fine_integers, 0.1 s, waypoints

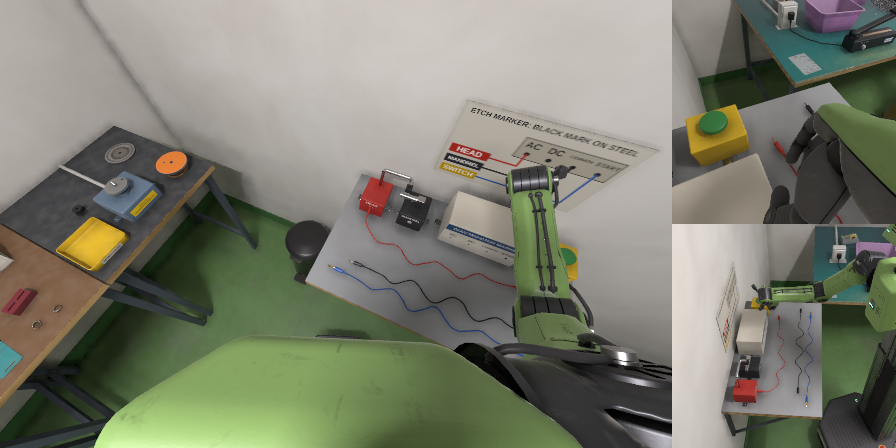R 454 -499 201, 37 -28 -89, -88 -40 -24, 16, tips 18 25 106, 17 69 108, 6 44 74, -10 41 66. Base. Camera 115 2 823, 48 2 -87, 4 -100 0
45423,-49916,20078,25031,-17112,7368,1590,1756,2529,10644,1707,6879,10807,636,4360,7416,-1001,4055,6603,0,0,0

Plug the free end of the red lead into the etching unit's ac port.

45438,-49850,20051,25128,-17080,7266,1577,1751,2533,10645,1724,6924,10798,637,4363,7407,-998,4050,6562,0,0,-958
